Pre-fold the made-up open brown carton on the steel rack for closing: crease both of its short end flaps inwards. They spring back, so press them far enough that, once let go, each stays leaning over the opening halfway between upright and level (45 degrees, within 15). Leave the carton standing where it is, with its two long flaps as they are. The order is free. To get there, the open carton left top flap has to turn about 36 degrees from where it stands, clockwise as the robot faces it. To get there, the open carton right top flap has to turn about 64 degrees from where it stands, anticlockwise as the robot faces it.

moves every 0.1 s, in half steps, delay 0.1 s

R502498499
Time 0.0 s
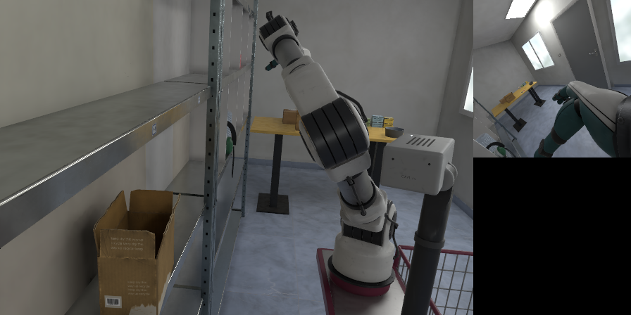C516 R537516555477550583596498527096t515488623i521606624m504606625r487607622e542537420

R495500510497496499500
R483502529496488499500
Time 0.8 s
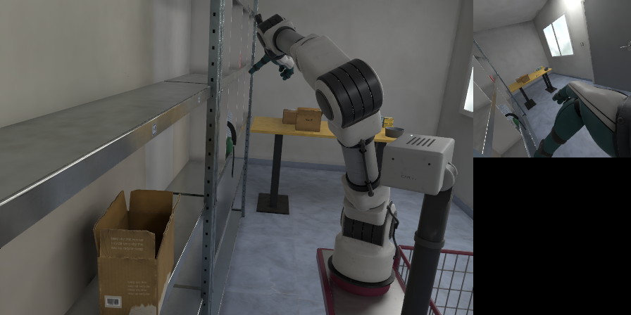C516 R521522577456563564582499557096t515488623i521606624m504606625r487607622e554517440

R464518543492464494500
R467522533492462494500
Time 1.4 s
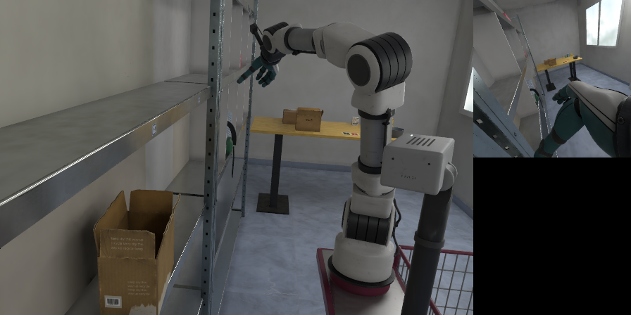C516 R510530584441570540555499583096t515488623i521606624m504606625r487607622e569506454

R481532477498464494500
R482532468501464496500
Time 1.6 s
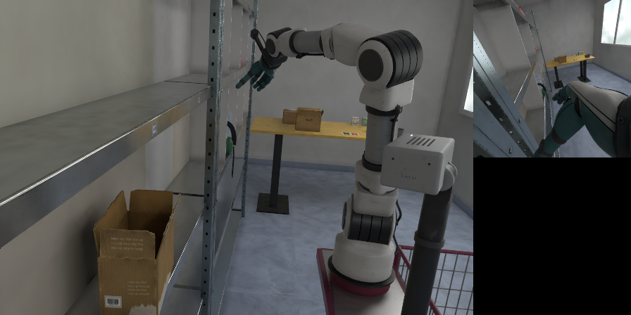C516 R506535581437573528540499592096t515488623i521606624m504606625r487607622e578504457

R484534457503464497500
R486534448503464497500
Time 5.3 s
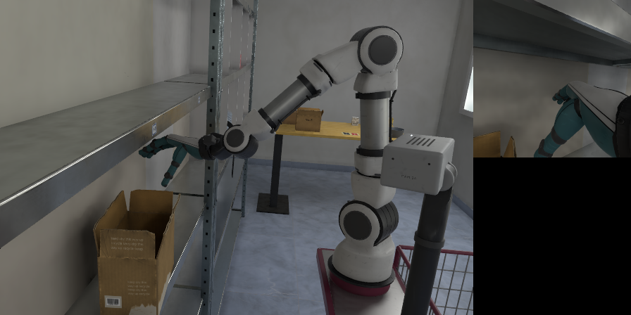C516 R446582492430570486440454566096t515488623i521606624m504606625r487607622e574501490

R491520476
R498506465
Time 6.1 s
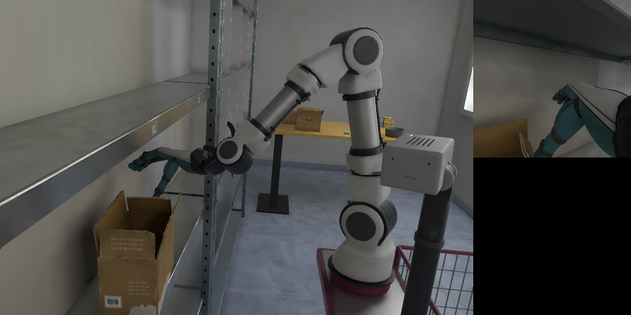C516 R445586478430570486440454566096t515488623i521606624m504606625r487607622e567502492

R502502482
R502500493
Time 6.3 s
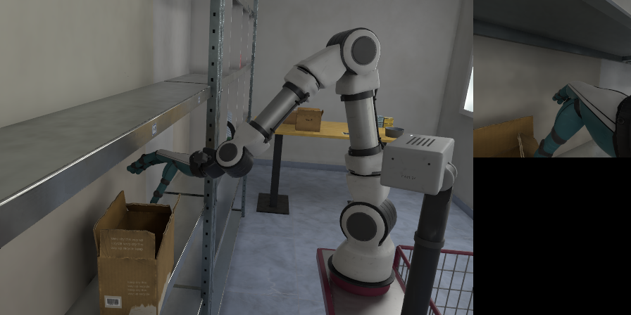C516 R445586476430570486440454566096t515488623i521606624m504606625r487607622e566502492

hold
hold
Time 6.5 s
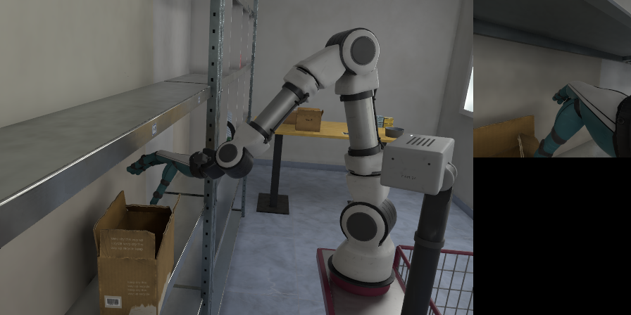C516 R445586476430570486440454566096t515488623i521606624m504606625r487607622e566502492

R503474497
R504454492
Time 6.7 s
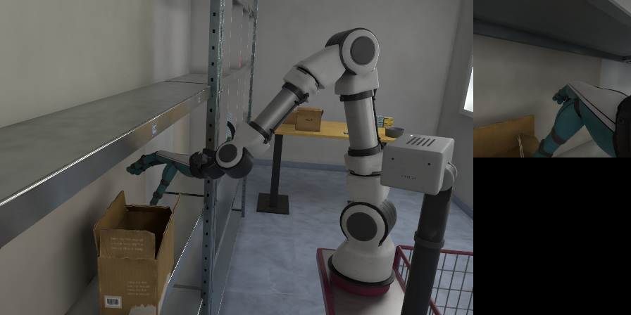C516 R445585475430570486440454566096t515488623i521606624m504606625r487607622e568502491

R503448471
R499454445501502502500
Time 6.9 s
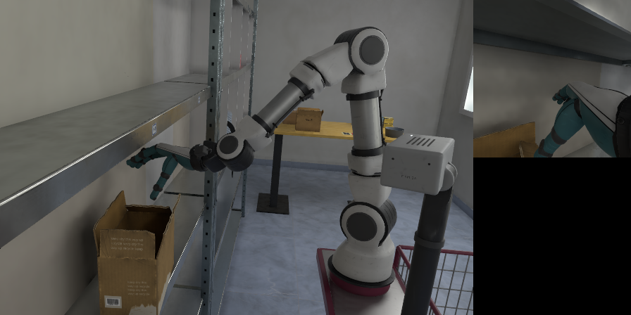C516 R445579473430570486440454566096t515488623i521606624m504606625r487607622e572501488

R501470419501504502500
R500490404
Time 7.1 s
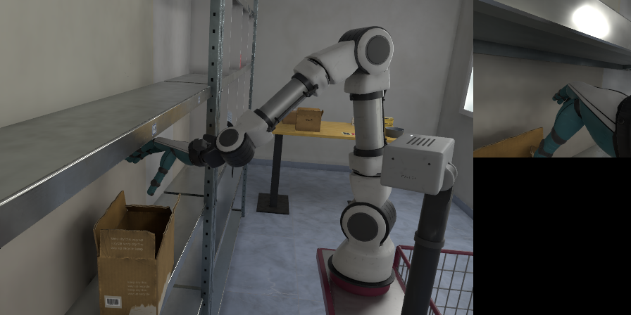C516 R445576464430570487441454567096t515488623i521606624m504606625r487607622e571501487

R500498400500504500500
R499498396499504503500e426518507
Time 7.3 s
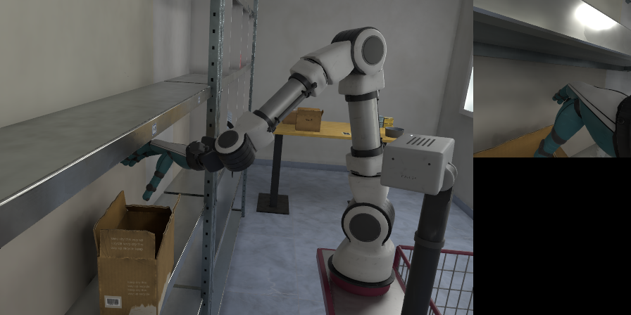C516 R445576457430570487442454567096t515488623i521606624m504606625r487607622e568502488

R499498396499504503500e420522503
R500498400e422526490
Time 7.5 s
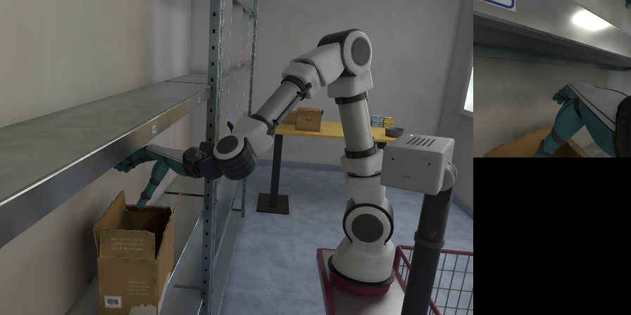C516 R444576445429569488444454568096t515488623i521606624m504606625r487607622e561503488

R500500398501502502500
R500508406501504502500
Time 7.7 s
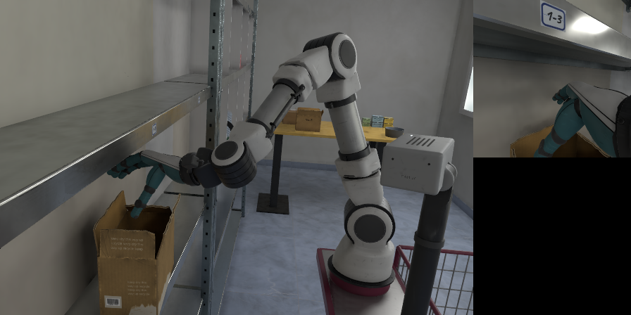C516 R444576432428569489445453569096t515488623i521606624m504606625r487607622e548508486

R502526440
R501542474
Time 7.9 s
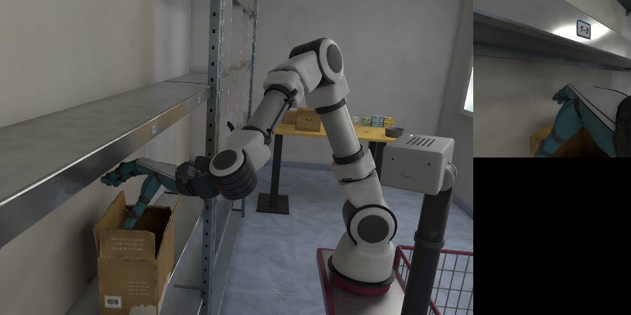C516 R444579424428569491446453570096t515488623i521606624m504606625r487607622e541511482

R501536508
R502524525
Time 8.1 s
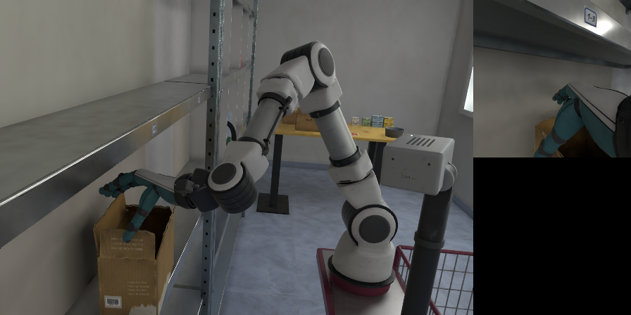C516 R444583424428569490446453570096t515488623i521606624m504606625r487607622e538513482

R502508535
R502500535
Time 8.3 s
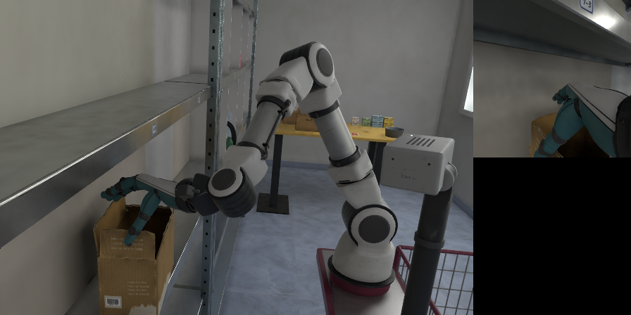C516 R444585428428569490446453570096t515488623i521606624m504606625r487607622e540512483

R503502533
R503504531e508496516
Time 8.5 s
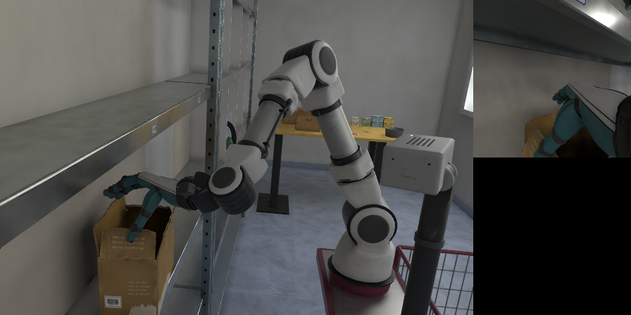C516 R444585432428569490446453570096t515488623i521606624m504606625r487607622e542511485

R502502518
hold
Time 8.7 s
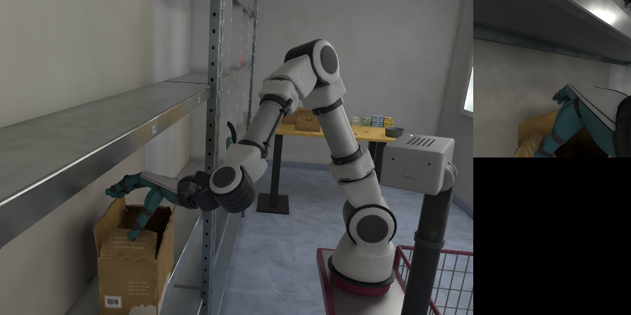C516 R444586434428569490446453570096t515488623i521606624m504606625r487607622e542511486

hold
hold
R502476499
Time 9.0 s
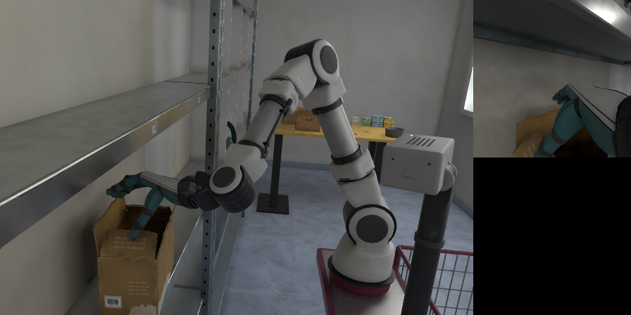C516 R444586434428569490446453570096t515488623i521606624m504606625r487607622e542511486

R506456500
R525448499
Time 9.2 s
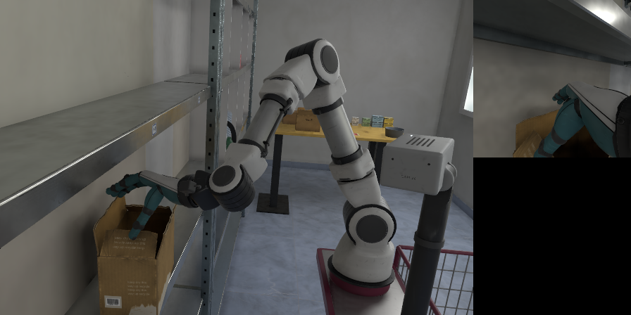C516 R444583434428569490446453570096t515488623i521606624m504606625r487607622e546509486

R546452498
R573466497
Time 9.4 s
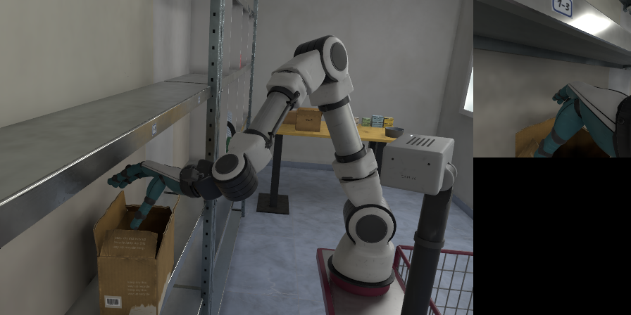C516 R448578434428569490446453570096t515488623i521606624m504606625r487607622e553506485

R592484497
R602492500
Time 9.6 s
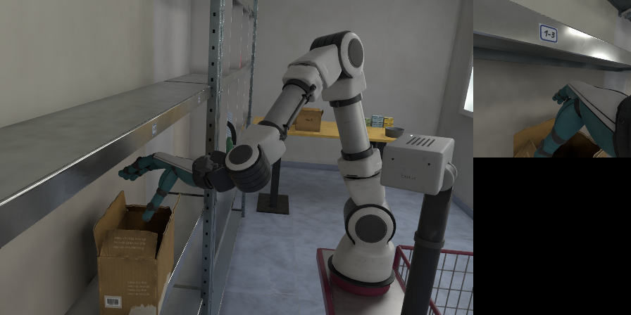C516 R453575434428569490446453570096t515488623i521606624m504606625r487607622e558504484

R602494500
R593494499
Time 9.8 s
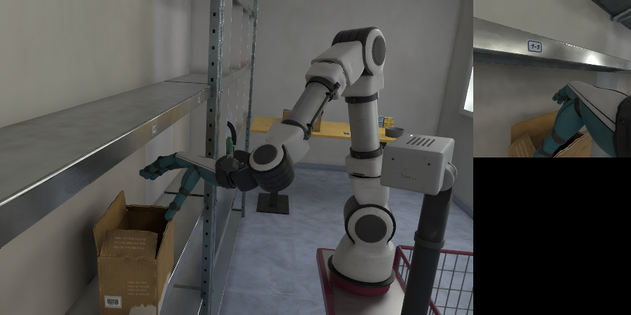C516 R465574434428568490446453570096t515488623i521606624m504606625r487607622e570501482

R585494499
R568494499
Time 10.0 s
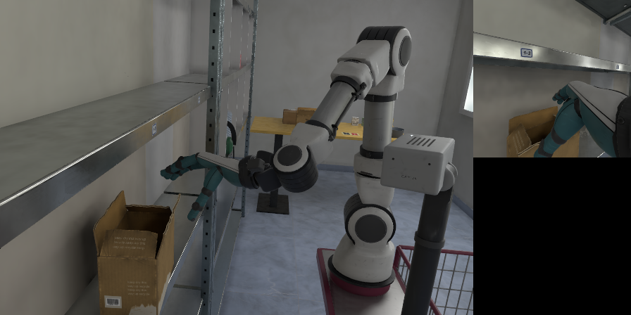C516 R477574434428568490446453570096t515488623i521606624m504606625r487607622e589500477

R548494498e568504482
R525498498
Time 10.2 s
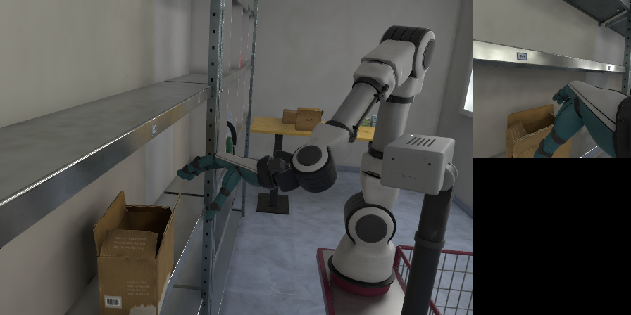C516 R484574434428568490446453570096t515488623i521606624m504606625r487607622e597500475

hold
R502498499
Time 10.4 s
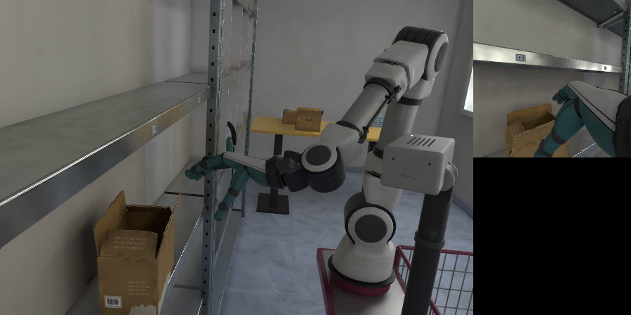C516 R485574434428569490446453570096t515488623i521606624m504606625r487607622e598500475

hold
R502496499
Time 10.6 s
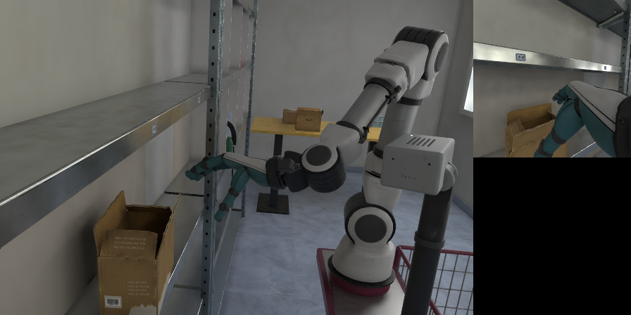C516 R485574434428569490446453570096t515488623i521606624m504606625r487607622e598500475

hold
hold
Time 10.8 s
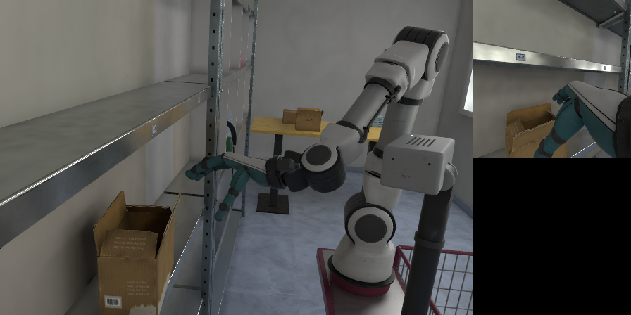C516 R485574434428569490446453570096t515488623i521606624m504606625r487607622e598500475

hold
hold
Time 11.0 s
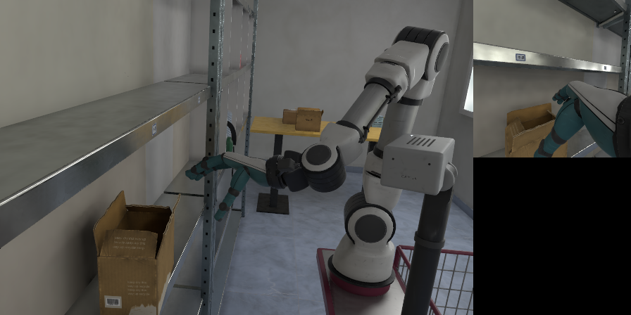C516 R485574434428569490446453570096t515488623i521606624m504606625r487607622e598500475

hold
hold
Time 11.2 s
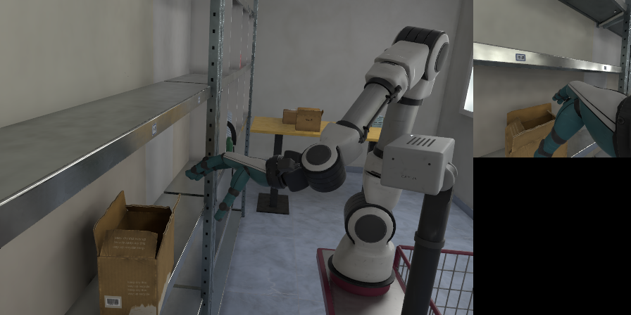C516 R485574434428569490446453570096t515488623i521606624m504606625r487607622e598500475

done
